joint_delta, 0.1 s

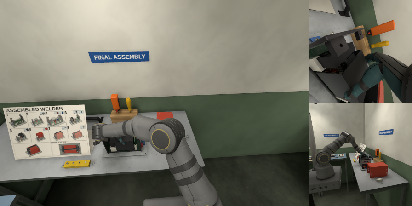R joints -22 49 40 82 -79 73 77, 480 297 103, 1 -41 -91, 100 2 0, 81, tips 13 -13 101, 18 93 101, 4 90 105. Torso joints 582. Base. Camera 25 154 715, 77 -5 -64, -7 -100 0

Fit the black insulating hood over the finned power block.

R498506496502496495507497t498505501i500494502m499490501 B500500500
